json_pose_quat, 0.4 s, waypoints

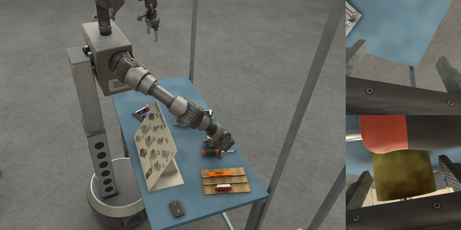R 509 -426 876, 17 75 -64, -98 22 0, 104. L 361 139 1333, 0 0 -100, 0 100 0, 110. Base. Camera -248 -1452 2124, 33 69 -64, 91 -42 0
{"right": {"position": [0.509, -0.426, 0.876], "rotation": [0.332, -0.567, 0.706, 0.265], "gripper": 0.104}, "left": {"position": [0.361, 0.139, 1.333], "rotation": [0.000, -0.001, 1.000, 0.000], "gripper": 0.110}, "base": [0.000, 0.000, 0.000]}

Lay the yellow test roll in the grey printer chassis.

{"right": {"rotation": [0.331, -0.568, 0.706, 0.262], "gripper": 0.067}, "left": {"position": [0.361, 0.140, 1.332]}}
